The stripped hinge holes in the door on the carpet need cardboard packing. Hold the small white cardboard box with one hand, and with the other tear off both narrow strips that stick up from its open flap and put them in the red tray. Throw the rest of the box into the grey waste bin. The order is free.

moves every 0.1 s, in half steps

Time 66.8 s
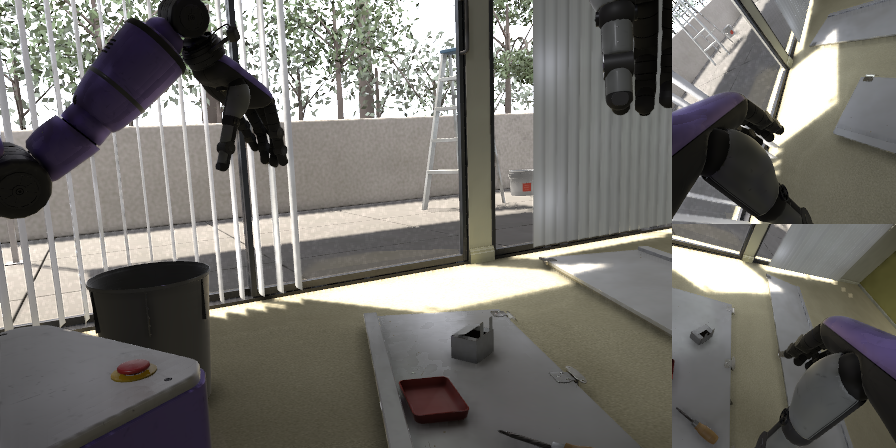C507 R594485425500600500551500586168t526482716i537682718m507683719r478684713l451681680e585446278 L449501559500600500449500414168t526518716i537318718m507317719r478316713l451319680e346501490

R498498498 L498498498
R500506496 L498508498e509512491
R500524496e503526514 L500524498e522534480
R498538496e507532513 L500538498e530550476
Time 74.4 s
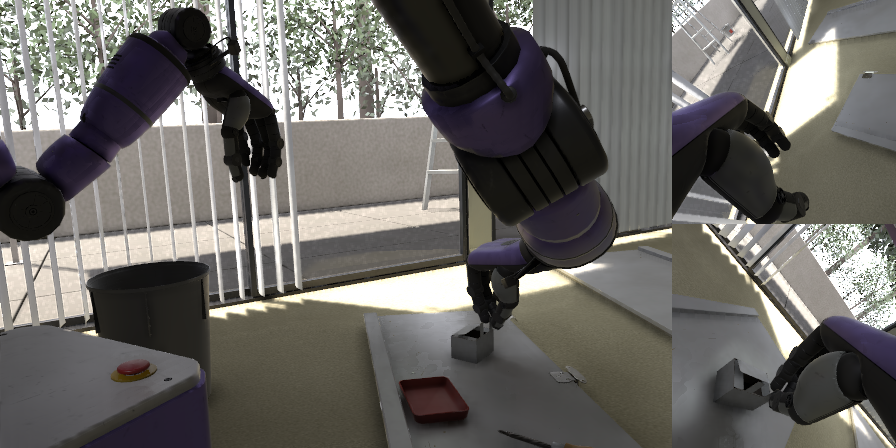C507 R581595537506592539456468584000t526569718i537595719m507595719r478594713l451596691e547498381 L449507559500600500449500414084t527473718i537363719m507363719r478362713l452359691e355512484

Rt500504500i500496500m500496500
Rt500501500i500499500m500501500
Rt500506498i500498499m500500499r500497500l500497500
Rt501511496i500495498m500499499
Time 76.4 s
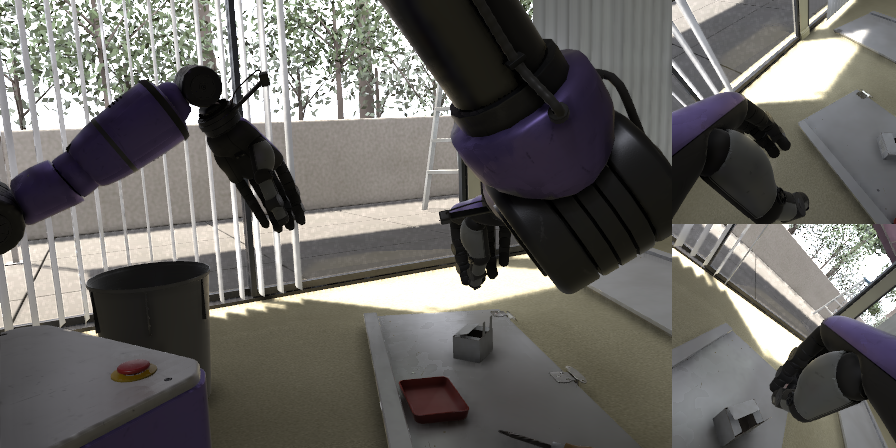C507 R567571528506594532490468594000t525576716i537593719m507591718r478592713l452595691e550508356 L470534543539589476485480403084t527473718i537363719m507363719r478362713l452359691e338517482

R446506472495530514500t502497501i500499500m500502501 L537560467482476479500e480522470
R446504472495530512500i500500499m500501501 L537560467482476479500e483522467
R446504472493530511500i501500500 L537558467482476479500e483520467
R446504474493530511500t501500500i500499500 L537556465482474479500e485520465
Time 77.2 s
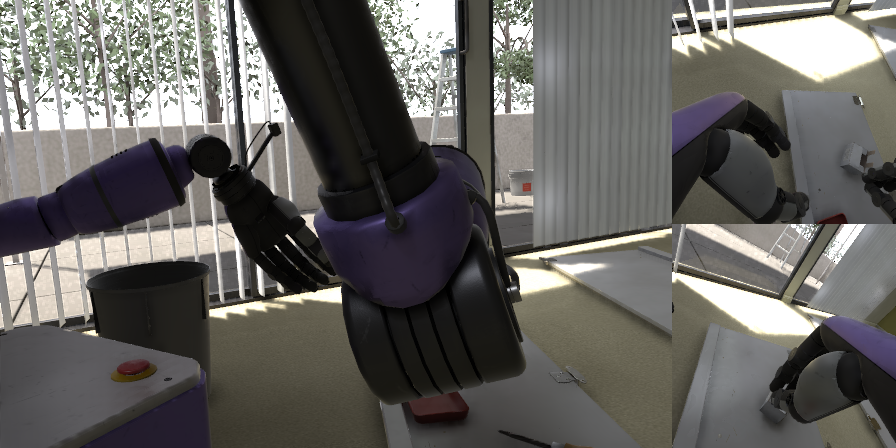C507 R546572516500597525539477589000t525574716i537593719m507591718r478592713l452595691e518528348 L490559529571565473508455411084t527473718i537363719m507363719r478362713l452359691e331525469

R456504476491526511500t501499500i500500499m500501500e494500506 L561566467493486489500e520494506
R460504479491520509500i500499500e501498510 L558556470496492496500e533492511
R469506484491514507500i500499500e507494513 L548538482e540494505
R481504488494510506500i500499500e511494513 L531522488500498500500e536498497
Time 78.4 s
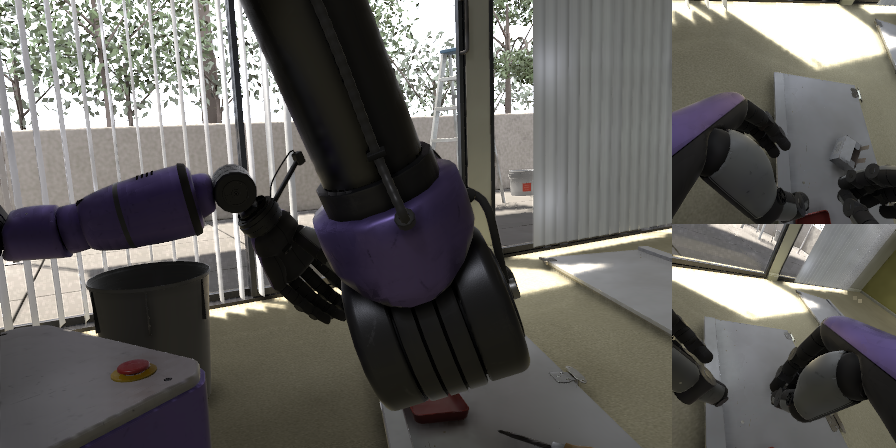C507 R537573511497598520557485581000t525575716i537594719m507591719r478592713l452595691e518528347 L505573522576560475511450414084t527473718i537363719m507363719r478362713l452359691e338524470

R513498507502490494500t501489500i500507500m500509500r500509500l500509500
R525498514505482490500t501486501i500511501m500511501r500511500l500510500 L500498500
R535498519507476489500i500508500l500508500
R540496523509472487500i500504500
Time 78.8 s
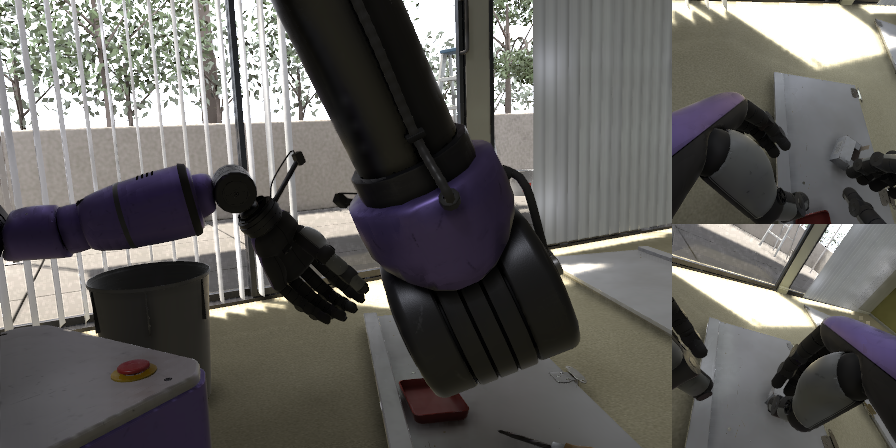C507 R543574514502597523542479588016t526561717i537603720m507603720r478604713l452607691e526525346 L505573522576560475511450414084t527473718i537363719m507363719r478362713l452359691e338524470

R544498526509470485500i500500499
R546496526511470485500
R546496526511470485500
R548498524511470485500
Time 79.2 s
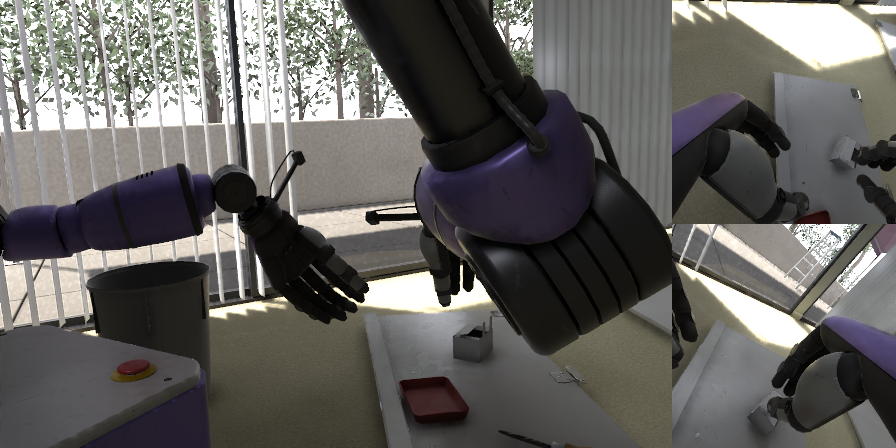C507 R553574521509595529517470594017t526560717i537603719m507603720r478604713l452607691e541517346 L505573522576560475511450414084t527473718i537363719m507363719r478362713l452359691e338524470

R548498524511468487500i500500501
R548498524511468487500
R548496524511470487500
R544496522511474489500e574422530
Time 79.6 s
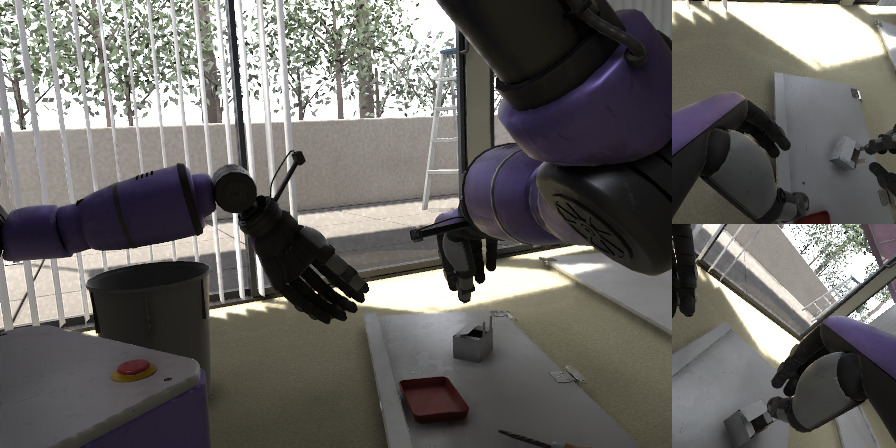C507 R563574528512592537489464593017t526560717i537603720m507603720r478604713l452607691e559503349 L505573522576560475511450414084t527473718i537363719m507363719r478362713l452359691e338524470

R541496519509476489500
R533496513507480492500
R524494506504488496500
R516496503504490498500
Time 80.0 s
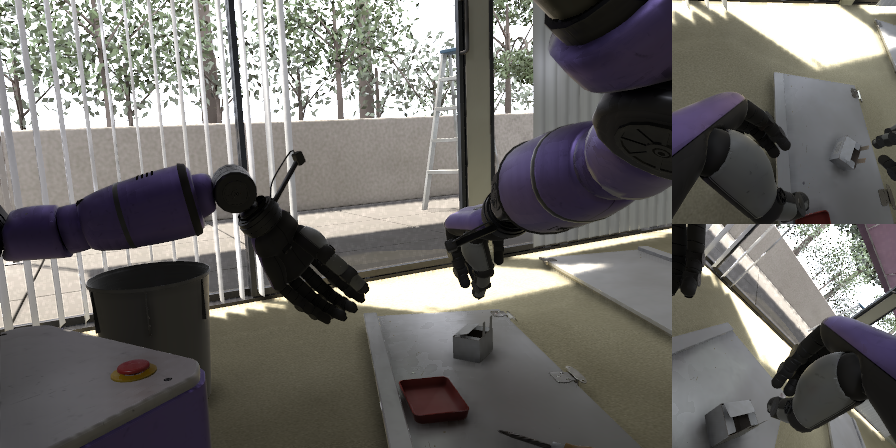C507 R569574531513590542475462589017t526560717i537603720m507603720r478604713l452607691e571487354 L505573522576560475511450414084t527473718i537363719m507363719r478362713l452359691e338524470

R508496505502490498500e521456534
R514494505502492496500e510470531
R512494503502492496500
R519494510502492494500e488500527
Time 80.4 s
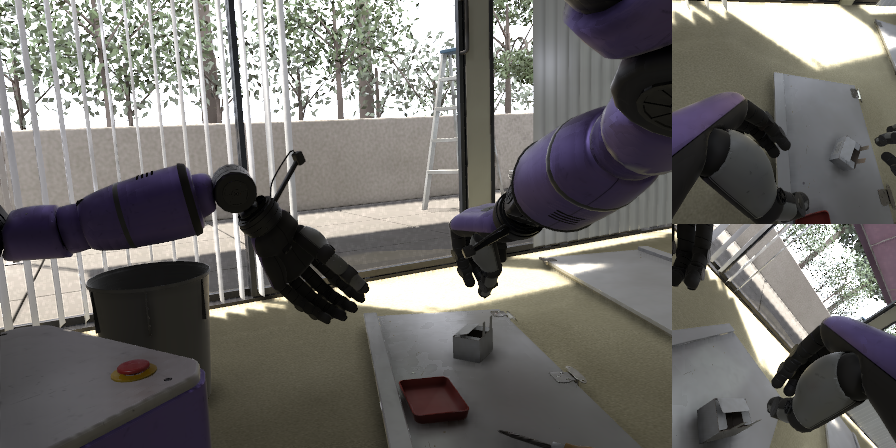C507 R573574533513588546468460586017t526560717i537603720m507603720r478604713l452607691e576479358 L505573522576560475511450414084t527473718i537363719m507363719r478362713l452359691e338524470

R519496512501488492500
R519496514503486492500
R519500512503486492500e444560528
R521506512505488490500e439558535
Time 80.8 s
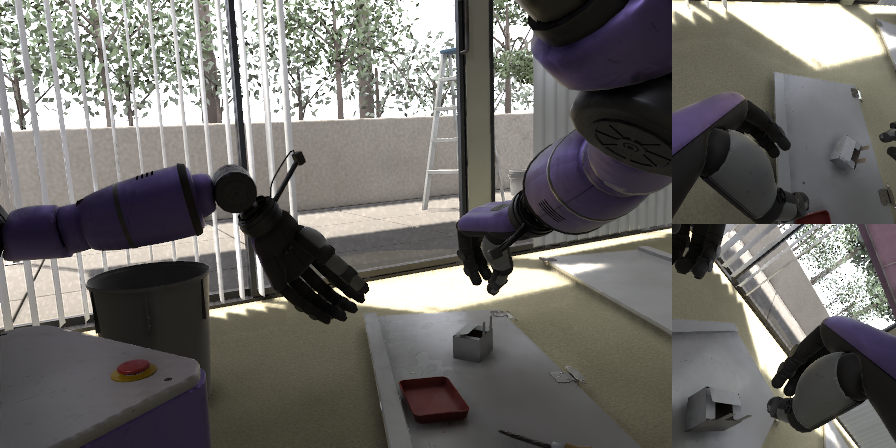C507 R578574536512587549454461580017t526560717i537603720m507603720r478604713l452607691e570486361 L505573522576560475511450414084t527473718i537363719m507363719r478362713l452359691e338524470

R523528512505488490500e432554551
R521548510505490492500
R510550505502496494500
R500534502
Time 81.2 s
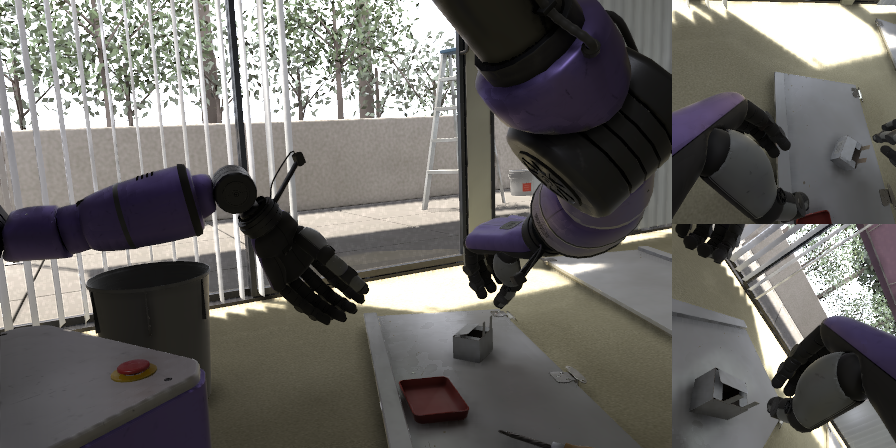C507 R582583538511585552447461575017t526560717i537603720m507603720r478604713l452607691e559494369 L505573522576560475511450414084t527473718i537363719m507363719r478362713l452359691e338524470

R500510502500504496500
hold
hold
hold
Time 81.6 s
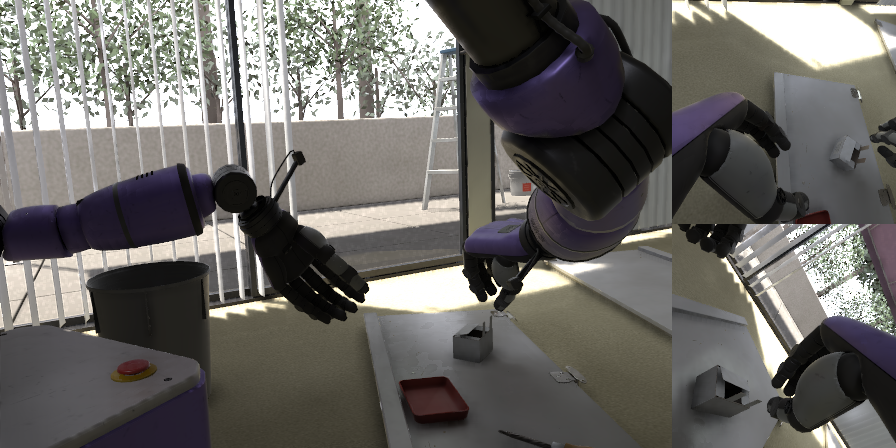C507 R582584538513584552447461576017t526560717i537603720m507603720r478604713l452607691e558495369 L505573522576560475511450414084t527473718i537363719m507363719r478362713l452359691e338524470

R500504500496498502500
R502514500490498505500
R504522502487498507500
R504524500489496507500
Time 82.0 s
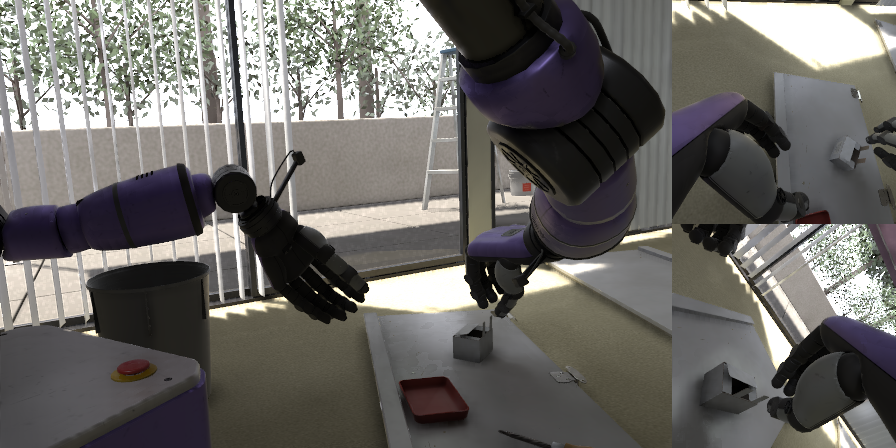C507 R582589538507588547447464577017t526560717i537603720m507603720r478604713l452607691e556493376 L505573522576560475511450414084t527473718i537363719m507363719r478362713l452359691e338524470

R500522500494498506500
R498522496
R498520496
R496516498
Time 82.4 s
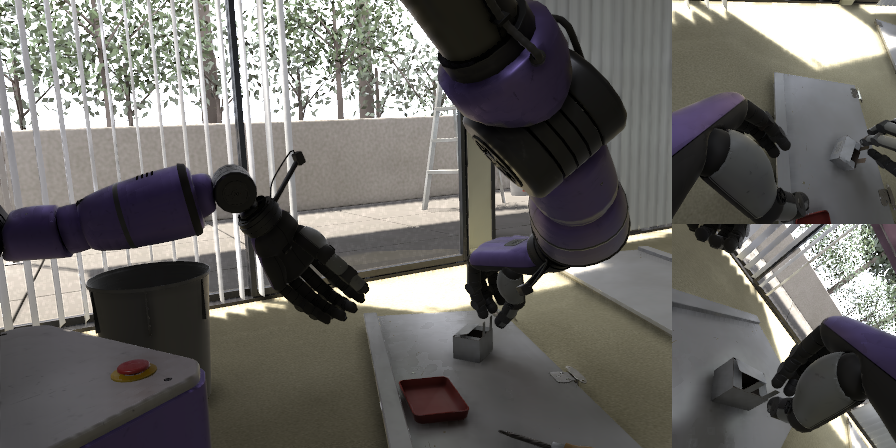C507 R582595538505589545447464577017t526560717i537603720m507603720r478604713l452607691e552491384 L505573522576560475511450414084t527473718i537363719m507363719r478362713l452359691e338524470

R498506498
hold
hold
Rt500503501i500495500m500495500r500495500l500495500
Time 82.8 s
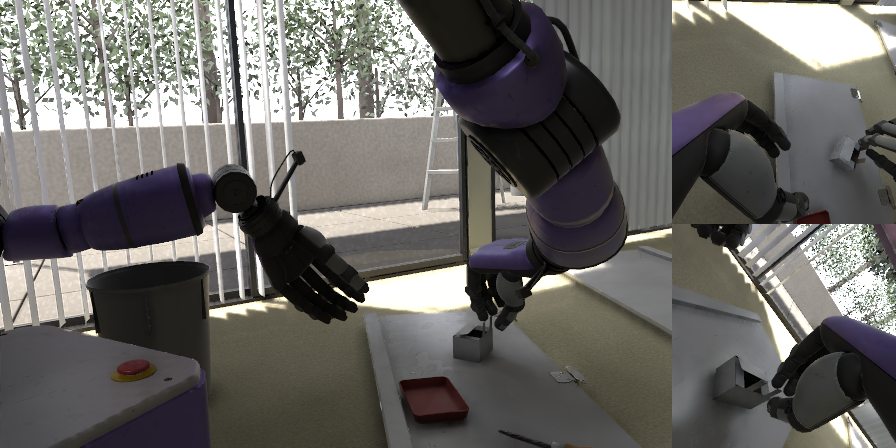C507 R582596538506589545447465577017t526560717i537603720m507603720r478604713l452607691e551491385 L505573522576560475511450414084t527473718i537363719m507363719r478362713l452359691e338524470

Rt500504501i500494500m500494500l500494500
Rt500504500i500493499m500494499r500494500l500494500
Rt500506499i500493499m500494499r500494500l500494500
Rt500506500i500494500m500495500r500494500l500494500
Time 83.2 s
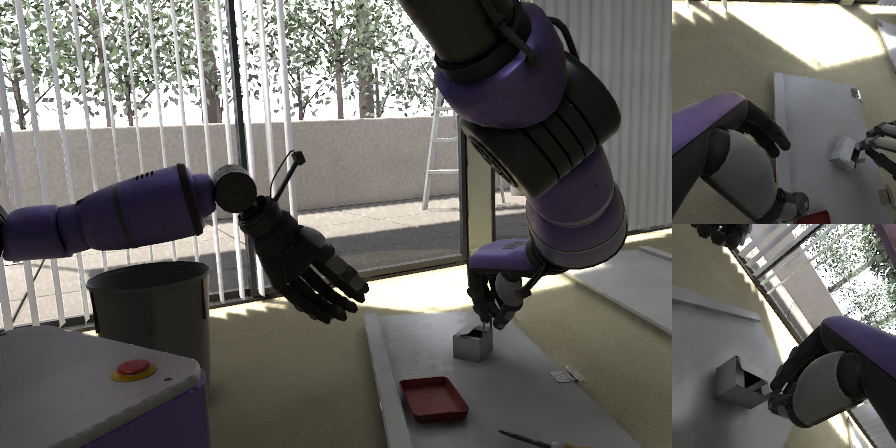C507 R582596538506589545447465577005t526565718i537595719m507596719r478597713l451600691e551491385 L505573522576560475511450414084t527473718i537363719m507363719r478362713l452359691e338524470

R498494496m500496500r500495500
Rt500504500m500497500
Rt500504499i500497499r500495500l500497500
Rt501511496i499493497m500498499l500496500
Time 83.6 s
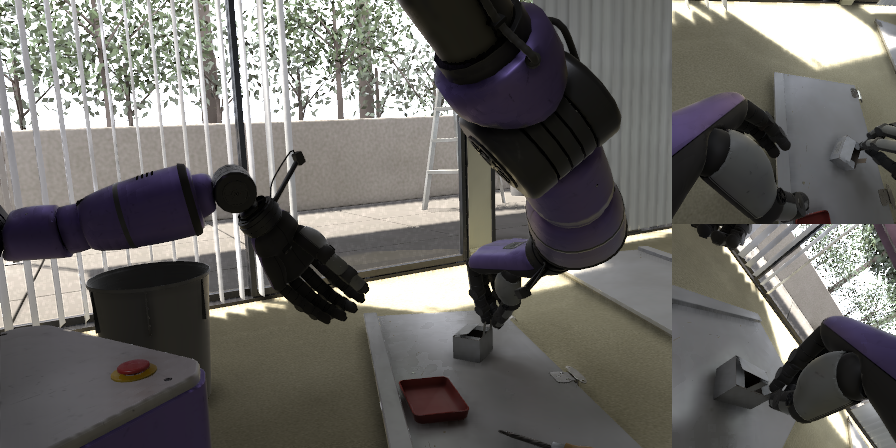C507 R582596538506589545447465577000t527570718i537592720m507591719r478590713l451595691e551491385 L505573522576560475511450414084t527473718i537363719m507363719r478362713l452359691e338524470

Rt502518494i499489496m500496498
Rt502519493i499488496
Ri499487495m500497498
Rm500497499
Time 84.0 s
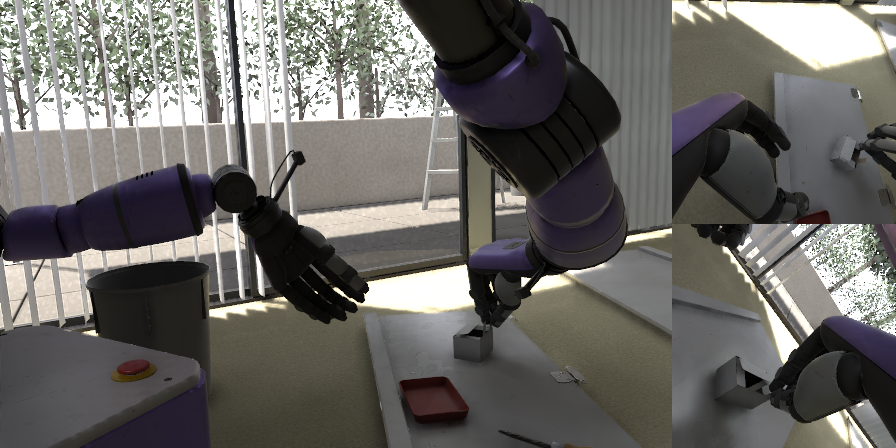C507 R582596538506589545447465577000t526574716i537592720m507589718r478588713l451592691e551491385 L505573522576560475511450414084t527473718i537363719m507363719r478362713l452359691e338524470

R498488496i498486495
R498480496
R500468498
R500460498
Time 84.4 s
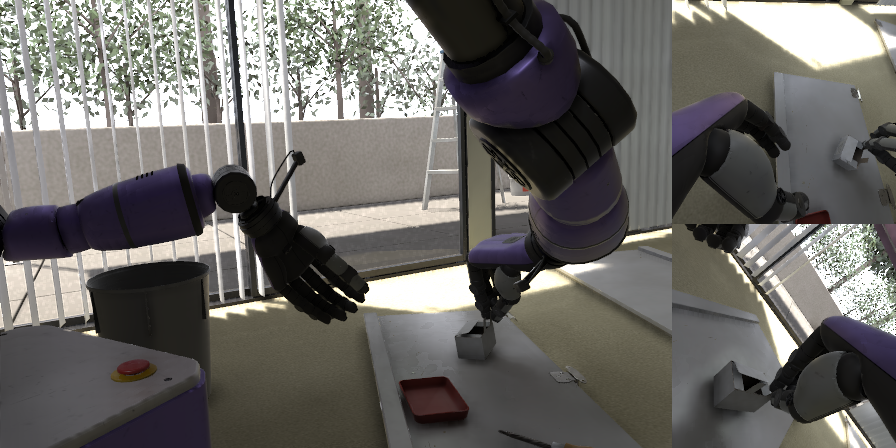C507 R582593538506589545447465578000t525573716i536591720m507588718r478588713l451592691e553492382 L505573522576560475511450414084t527473718i537363719m507363719r478362713l452359691e338524470

R496452496500502500500e517490489
R492446493500506502500
R491448491500508504500
R487456489500508504500
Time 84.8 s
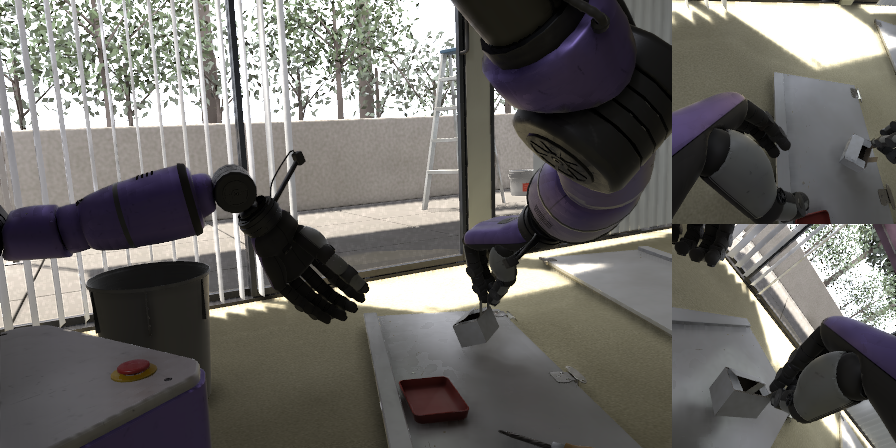C507 R580582537508590543452466581000t525573716i536591720m507588718r478588713l451592691e561490372 L505573522576560475511450414084t527473718i537363719m507363719r478362713l452359691e338524470

R487470491500506504500
R490478493502504504500
R496486496502502502500
hold
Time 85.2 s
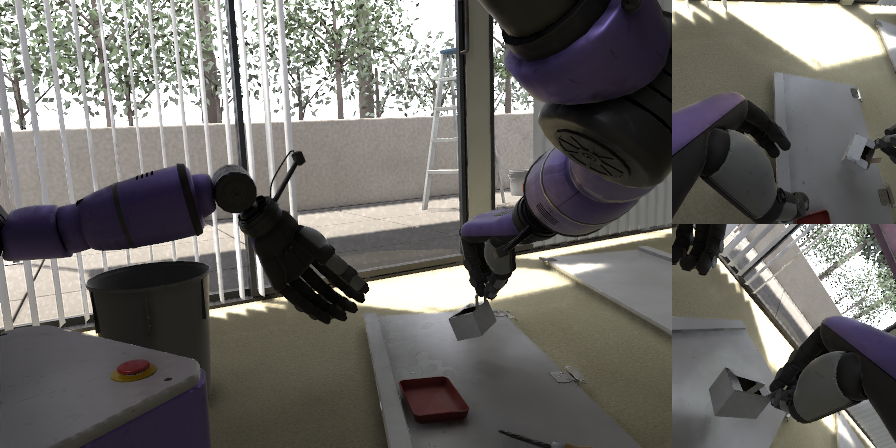C507 R578579536509590543456465583000t525573716i536591720m507588718r478588713l451592691e565488367 L505573522576560475511450414084t527473718i537363719m507363719r478362713l452359691e338524470

hold
hold
hold
R496490498500502502500 L500494500
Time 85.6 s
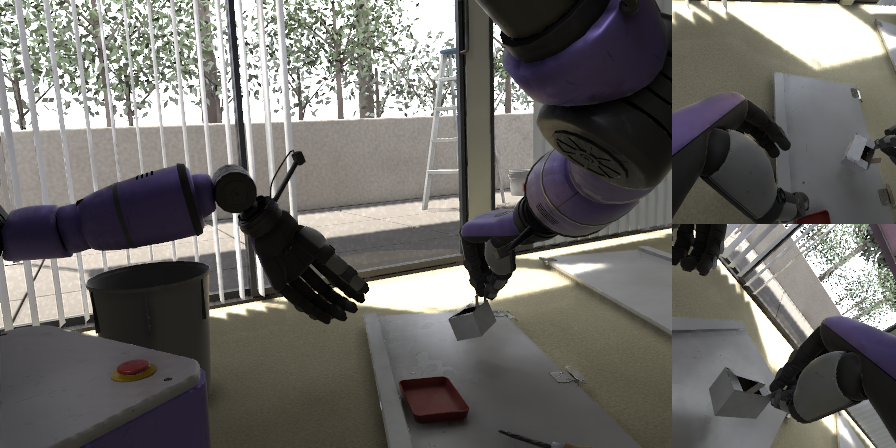C507 R578579536508590543456465582000t525573716i536591720m507588718r478588713l451592691e565489367 L505573522576560475511450414084t527473718i537363719m507363719r478362713l452359691e338524470

R490484497498508504500t504515495 L500492500502498498500
R486476495496514506500 L502488500504496496500
R481468492496516506500 L504486500504496494500
R479466488495516508500t503514495 L504484500502496494500
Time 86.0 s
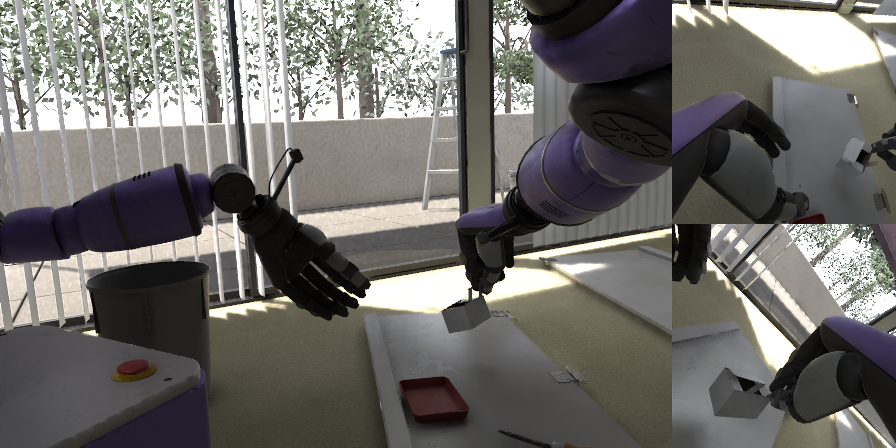C507 R575574535509592539467466588000t526573717i536591720m507588718r478588713l451592691e570484363 L505570523578558478512452413084t527473718i537363719m507363719r478362713l452359691e337525468

R477468488495516510500e514484495 L504484500502496494500
R477470490495516510500e502500496 L504484500505496492500
R475470490495516510500e492512495 L506482500505496492500
R475468490495518510500 L506478502505494490500
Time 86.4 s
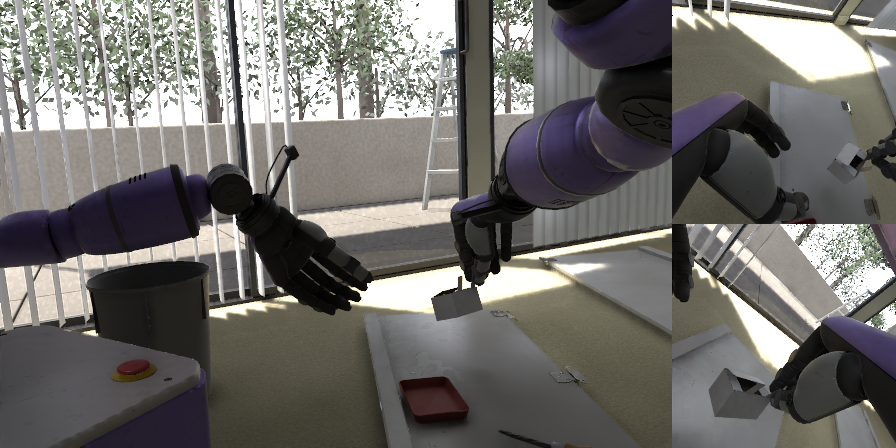C507 R571568533507593535482467593000t525573717i536591720m507588718r478588713l451592691e574481359 L507567523582555482512454412084t527473718i537363719m507363719r478362713l452359691e337526465

R473466490495518510500 L506474500507492490500
R467464487493522510500 L506476500507492490500
R465460487491526511500 L510468501509490487500e504512474
R465454487491528513500 L512464501509490485500
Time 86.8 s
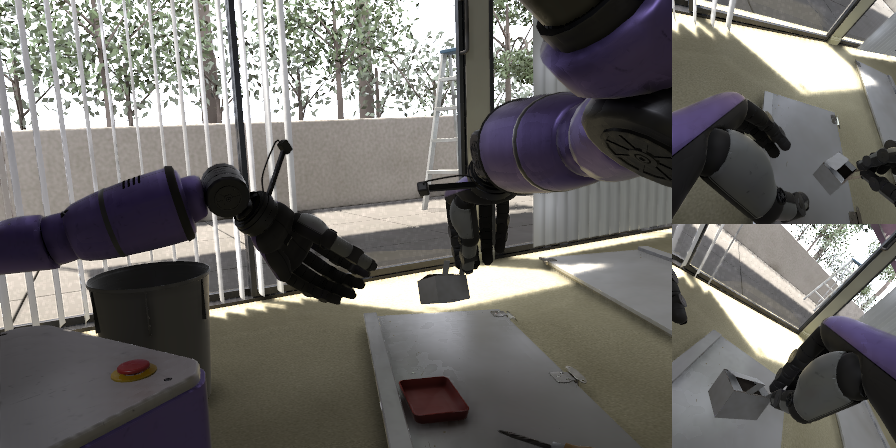C507 R565561530505595530500470595000t525573717i536591720m507588718r478588713l451592691e570489355 L509561524586549489513458410084t527473718i537363719m507363719r478362713l452359691e336528460

R465454487491528513500 L512466501509490485500
R465456487491528513500 L512466501509490485500
R465456487489528511500 L510468501507490485500e508508475
R465456487489526511500 L510468503507490487500e505502490
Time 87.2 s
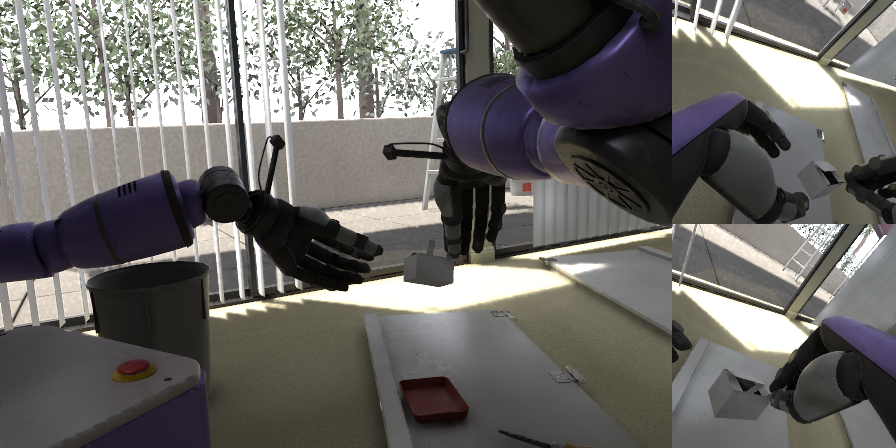C507 R558550526500597523528478593000t525573717i536591720m507588718r478588713l451592691e565495355 L512552526592539500515463409084t527473718i537363719m507363719r478362713l452359691e337531453

R463456487489526513500 L508474503507490489500e506500496
R469462488489524511500 L508478499505494490500e507502490
R473470490489518509500 L506484498505496492500e509504485
R481478492491512507500 L504486500502496494500e509504487
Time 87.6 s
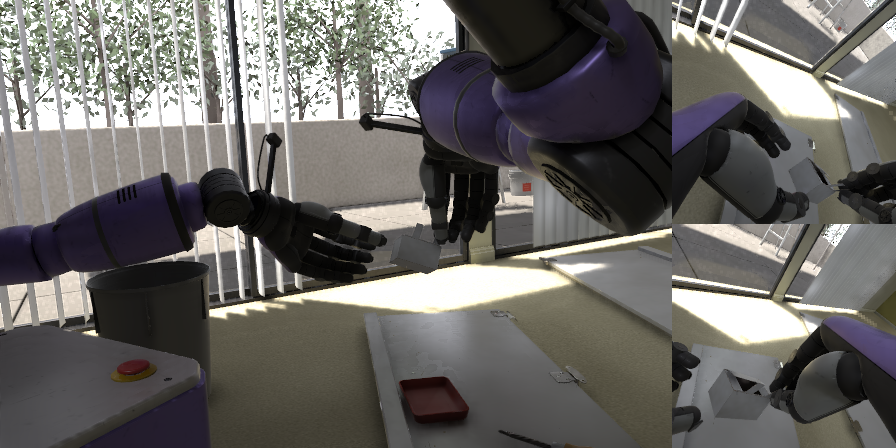C507 R552542523496598519546485587000t525573717i536591720m507588718r478588713l451592691e560497360 L513548526594533505517466408084t527473718i537363719m507363719r478362713l452359691e338531451

R484482497494508506500 L502490500502496494500e509502491
Le508500495
R494496500
Rt504514496 L500496498
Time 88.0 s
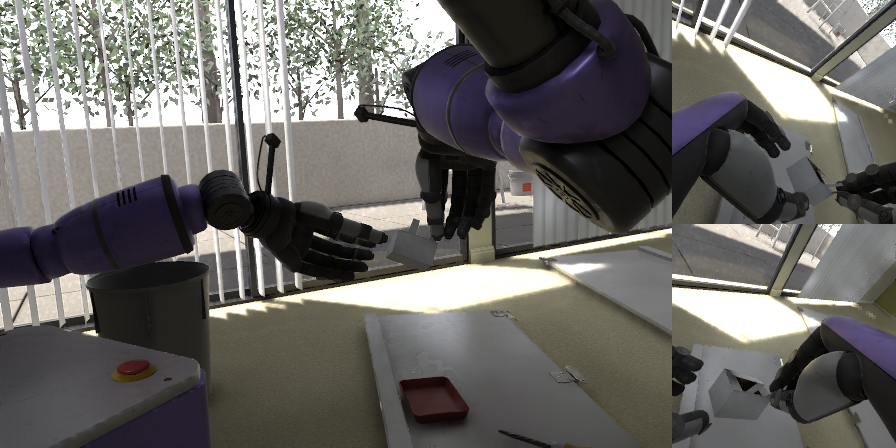C507 R550541523495598517549488586000t526573717i536591720m507588718r478588713l451592691e560497362 L514547527595531507518466408084t527473718i537363719m507363719r478362713l452359691e338532449

hold
hold
hold
L500498500
R498500498
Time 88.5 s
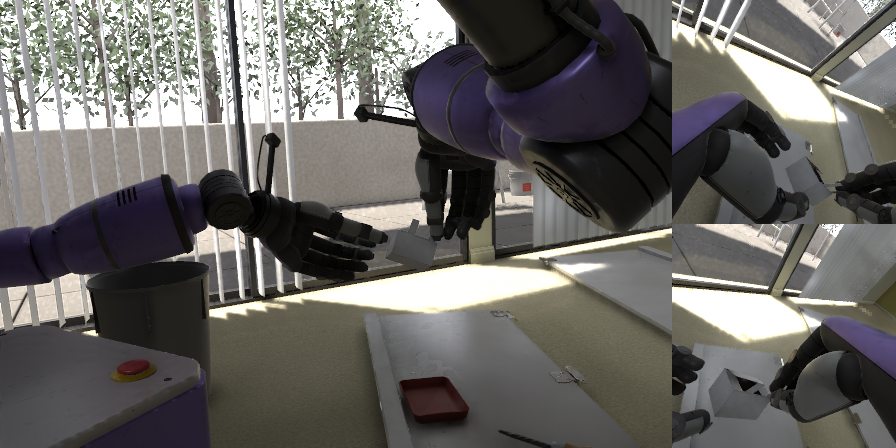C507 R550541523494598517549488587000t526573717i536591720m507588718r478588713l451592691e560497362 L514547527595531507518466408084t527473718i537363719m507363719r478362713l452359691e338532449

hold
hold
hold
L510502499496500500500
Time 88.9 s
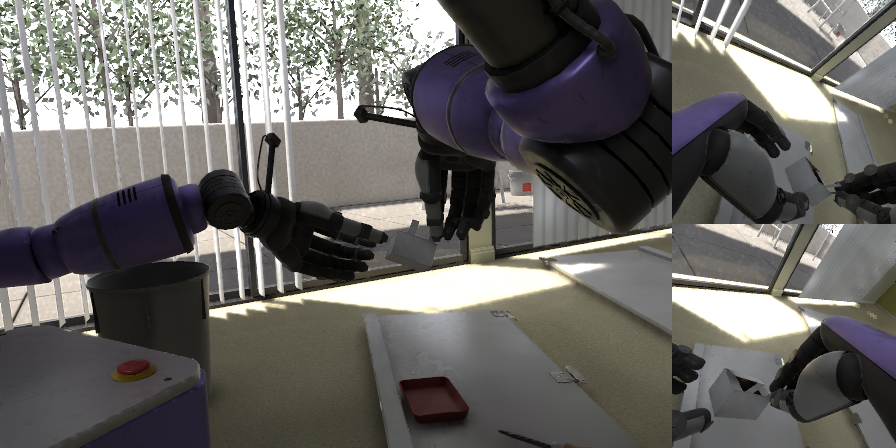C507 R550541523494598517549488587000t526573717i536591720m507588718r478588713l451592691e560497362 L514547527595531507518465408084t527473718i537363719m507363719r478362713l452359691e338532449

L524506500494500500500
L540510501496500500500
L548514502
L548514502498500502500e554488506
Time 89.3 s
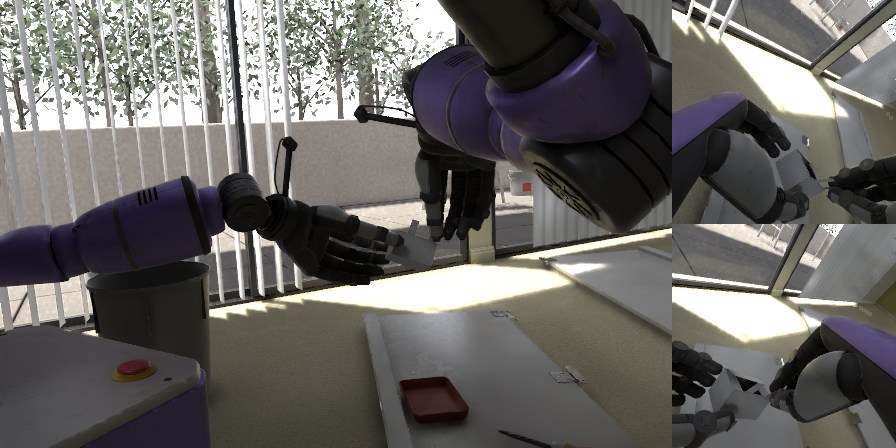C507 R550541523494598517549488587000t526573717i536591720m507588718r478588713l451592691e560497362 L524550527595531505517462409084t527473718i537363719m507363719r478362713l452359691e346531449

L540512501498498502500t500496500i500504500m500504500r500504500l500503500e548488508
Ri499486494 L532508500t500495500i500505500m500505500r500505500
L524506500i500505500m500505500r500505500l500503500
L512502501i500501500m500501500l500503500
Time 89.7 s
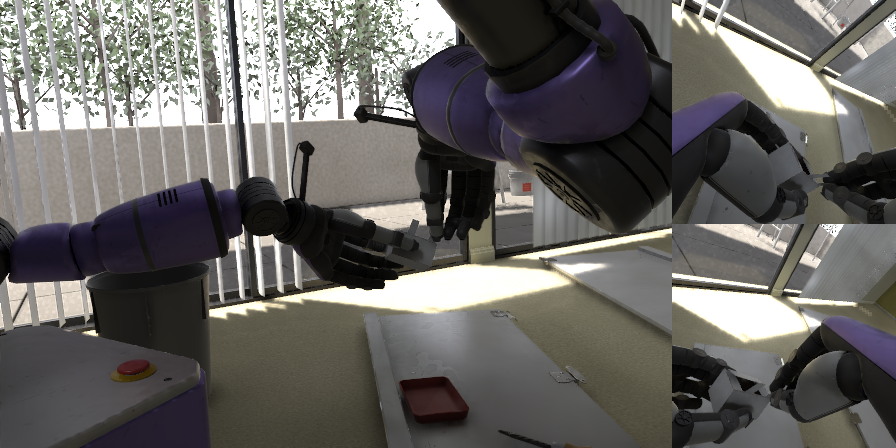C507 R550541523494598517549488587000t526573717i536591720m507588718r478588713l451592691e560497362 L530552527595531505517462409075t527469718i536368719m507368719r478367713l452362691e353529450

L502498500t500494499i500503499m500501499
Lt500499500i500502500m500501500
Lt500495500i500504500m500502500r500506500l499506500
Li500504501m500504501r500505500l499503500
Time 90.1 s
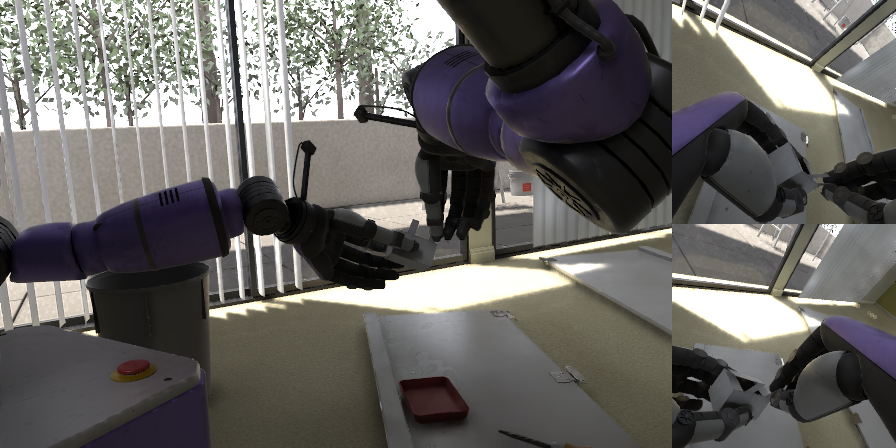C507 R550541523494598517549488587000t526573717i536591720m507588718r478588713l451592691e560497362 L530553527595531505518462409070t527466717i536371719m507369719r478369713l452365691e354529449

Li500505500m500505500r500505500l500504500
Lt499497500i500505500m500505500r500505500l500504500
Lt499497500i500506500m500505500r500505500
Lt500497500i500505500m500505500r500505500l500504500
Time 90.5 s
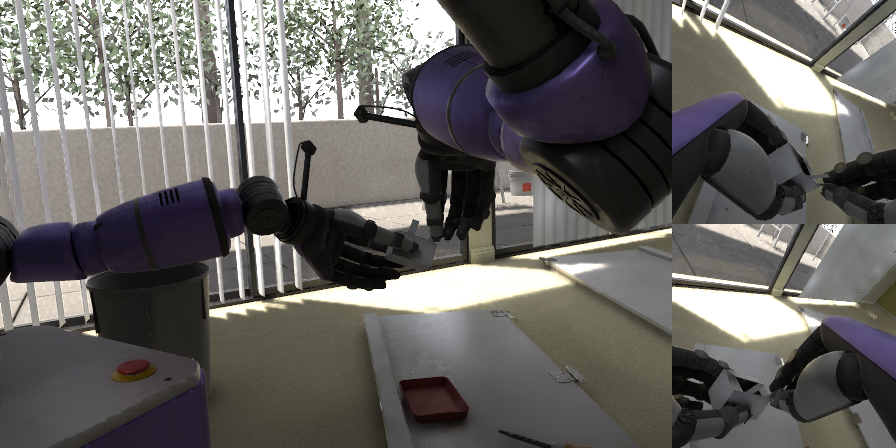C507 R550541523494598517549488587000t526573717i536591719m507588718r478588713l451592691e560497362 L530553527595531505518462409059t526461718i536377720m507376719r478377713l452371691e354529449

Lt500501500i501500500m500505500r500505500l500505500
Li500499500m500505500r500505500
Lt500497500i500503500m499500500r500504500l500507500
Lt501490499i500506499m500500499
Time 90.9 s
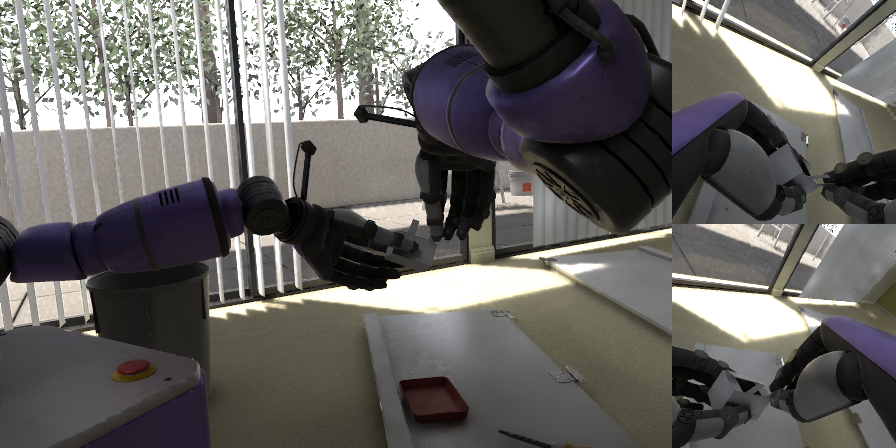C507 R550541523494598517549488587000t526573717i536591719m507588718r478588713l451592691e560497362 L530553527595531506518462409059t526463718i537377720m507379720r478382713l452377691e354529449

Lt501485497i500509498m500501499
Lt501485497i500509498m500504499
Lt501485497i499510498m500505499r500501500
Ll500501500
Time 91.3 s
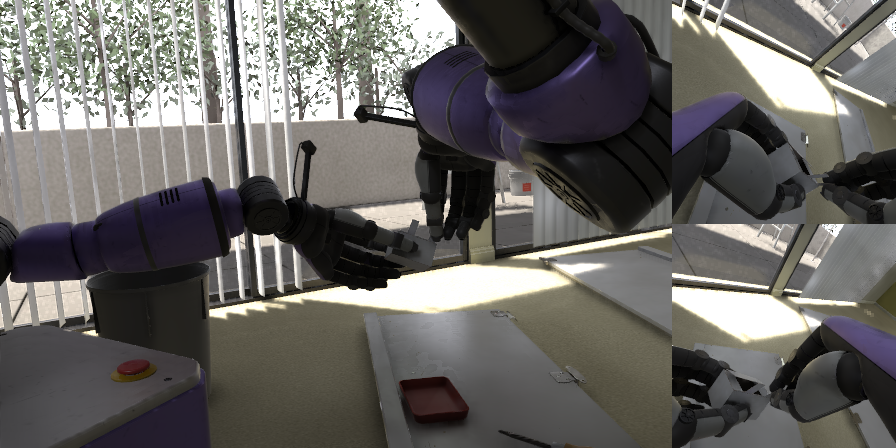C507 R550541523494598517549488587000t526573717i536591720m507588718r478588713l451592691e560497362 L530552527595531505518462409054t526459717i537378720m507378719r478384713l452380691e354529449

Lt501487498
hold
hold
R502500500499500508500t504516495i499484494m500498499
R506502500499500516500
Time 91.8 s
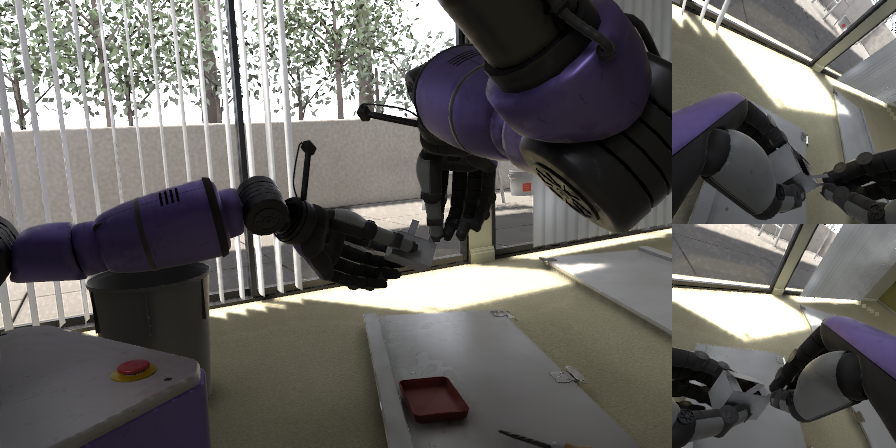C507 R550542523491598516549490587000t526573717i537591720m507588718r478588713l451592691e560497362 L530553527595531506518462409054t526459717i536379720m507379719r478384713l452381691e354529449

R512502499500500524500i499483494
R516502499502500530500e508492499
R518506499501500534500
R516506499501500534500t505517494m501497499
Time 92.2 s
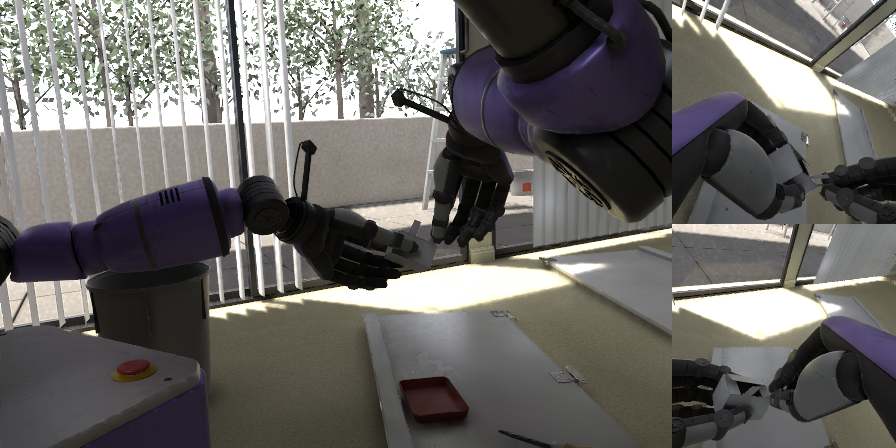C507 R551543523471594515549501587000t526573717i537590720m507588718r478588713l451592691e562495361 L530552527595531506518462409054t526459717i536379720m507379719r478384713l452381691e354529449

R516506499501502532500
R516506499501502532500
R516506499501502532500
R516508499500502532500
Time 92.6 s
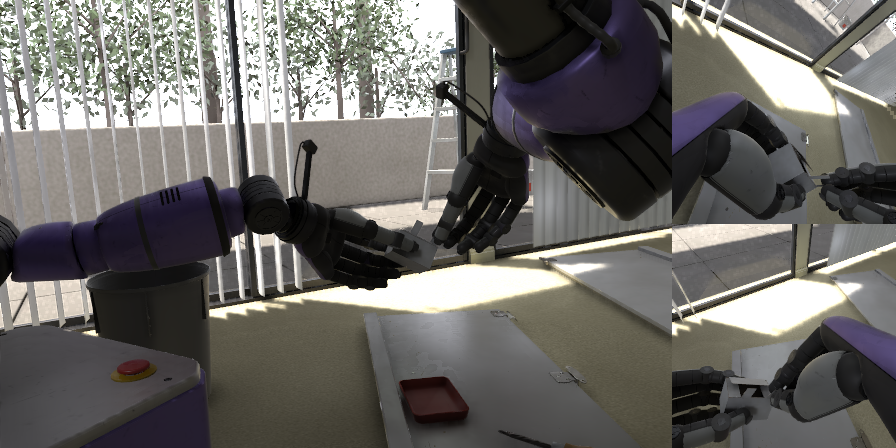C507 R553544523445582514545516588000t526573717i538590720m508587718r478588713l451592691e562494362 L530552527595532506518462409055t527459718i536379720m507379719r478384713l452381691e355529449

R520508500500502530500
R522506500500502526500
R522500500501504516500
R520494500
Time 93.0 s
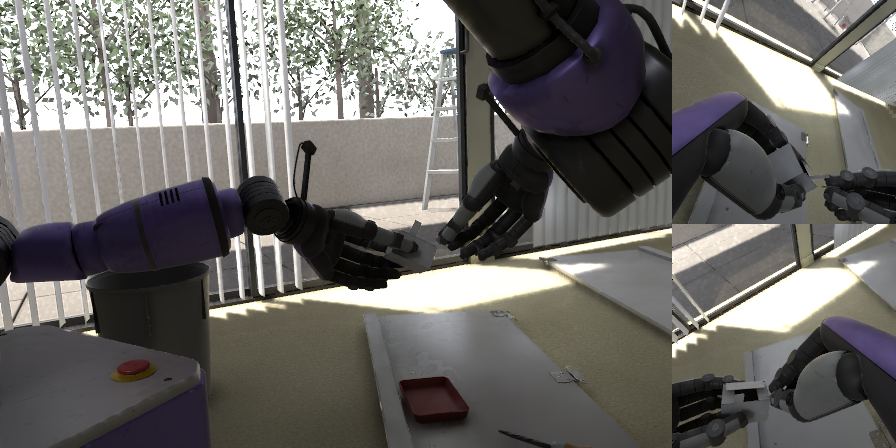C507 R557545523431571514542524588000t526573717i538590720m508587718r478588713l451592691e561494365 L530553527595531505518462409055t526459718i536379720m507379719r478384713l452381691e354529449

R512492499
hold
hold
hold
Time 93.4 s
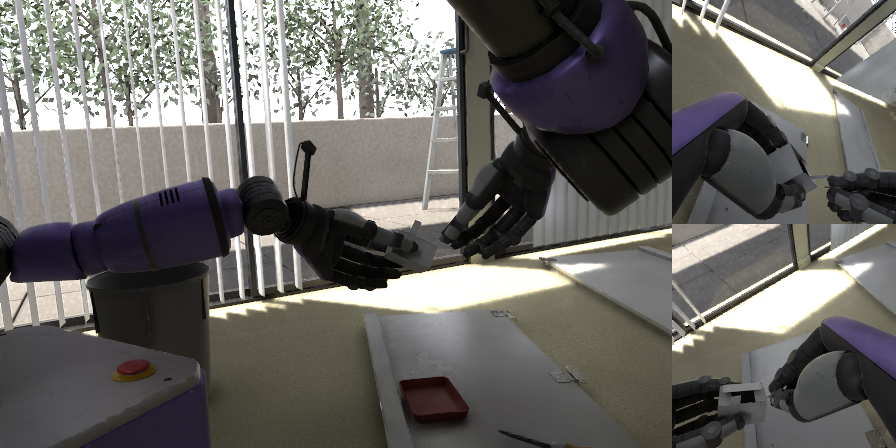C507 R558545523432572514543523587000t526573717i538590720m508587718r478588713l451592691e561494365 L530553527595531505518462409055t526459718i536379720m507379719r478384713l452381691e354529449

hold
hold
Rt506517495i498483493
hold
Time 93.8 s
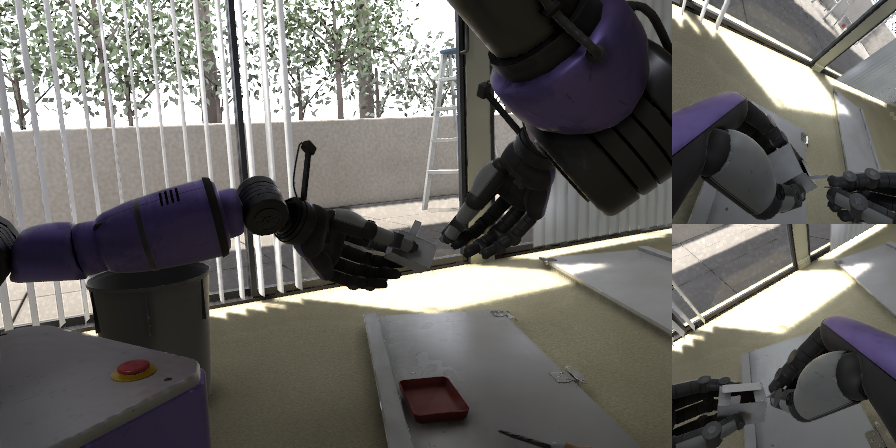C507 R558545523432572515543523587000t526573717i538590720m508587718r478588713l451592691e562494365 L530553527595531505518462409055t526459718i536379720m507379719r478384713l452381691e354529449

hold
hold
Lt500486497
hold
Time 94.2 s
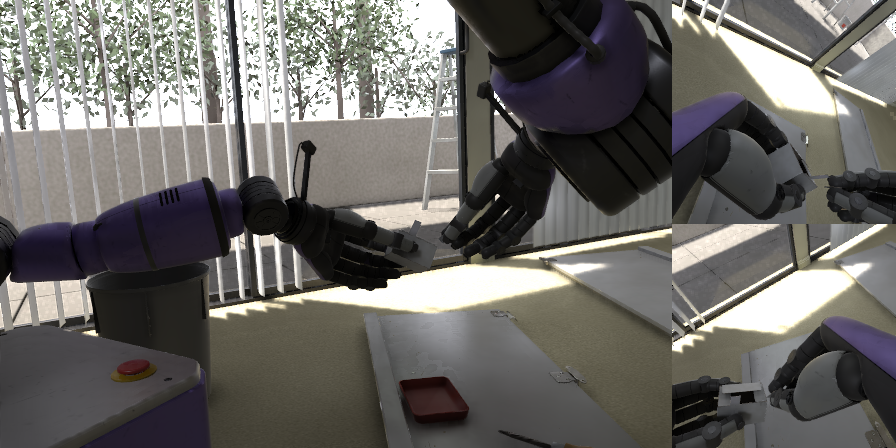C507 R558545523432572515543523587000t526573717i538590720m508587718r478588713l451592691e562494365 L530552527595531505518462409054t526459717i536379720m507379719r478384713l452381691e354529449

hold
Rt507517494
hold
hold
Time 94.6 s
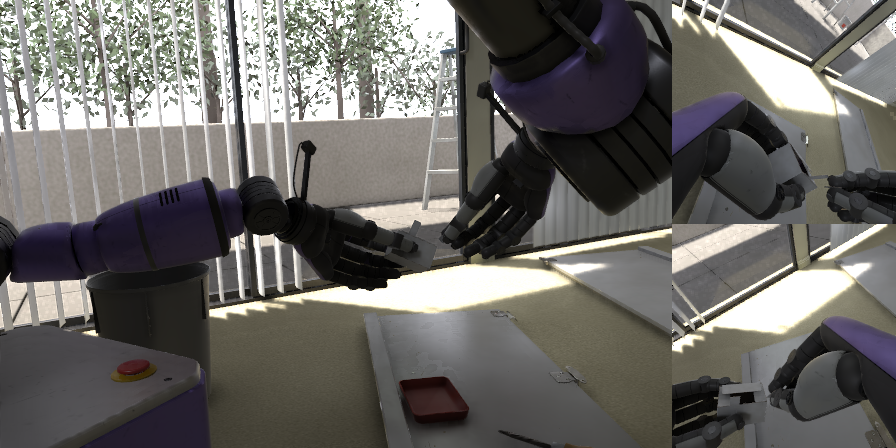C507 R558545523432572515543523587000t526573717i538590720m508587718r478588713l451592691e562494365 L530552527595531505518462409054t526459717i536379720m507379719r478384713l452381691e354529449

hold
hold
hold
hold
